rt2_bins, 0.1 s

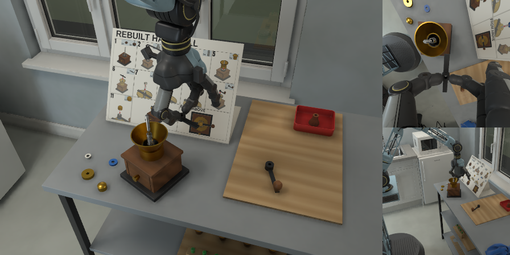R 713 -82 230, 1 0 -100, 93 -35 1, 12, tips 0 -20 158, 30 103 173, 0 16 160, -30 95 176. Base. Camera 107 -351 769, 70 28 -66, 35 -94 -3

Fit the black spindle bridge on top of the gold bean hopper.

0 125 143 133 128 128 128 255 128 128 128 128 128 128 128 128 128 128 128 128 128 128 128
